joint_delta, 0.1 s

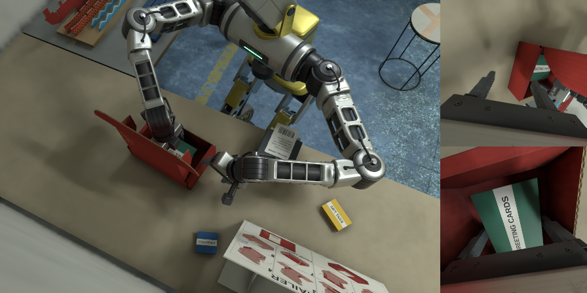R joints 110 11 -114 79 -66 75 -40, 484 -26 15, 0 0 -100, -98 -18 0, 110. L joints 90 58 -81 107 -69 68 -123, 451 149 74, 11 -56 -82, 16 -80 57, 76. Torso joints 226. Base. Camera 696 413 990, -31 -30 -90, -68 73 -1

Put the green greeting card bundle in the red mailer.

R509502505503505509501500 L505515498514491504518500 B500500500
